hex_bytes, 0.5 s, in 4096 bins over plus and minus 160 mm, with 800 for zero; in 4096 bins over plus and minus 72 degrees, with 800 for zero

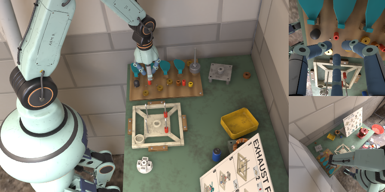R -82 963 921, 0 100 0, 93 0 -37, 24, tips 0 -20 146, 17 9 146, -18 10 146. Base. Camera 1035, -8 77 64, 99 10 0

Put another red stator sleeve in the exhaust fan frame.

83D7D28C57F880382DD47800800800800800800800800800800800800
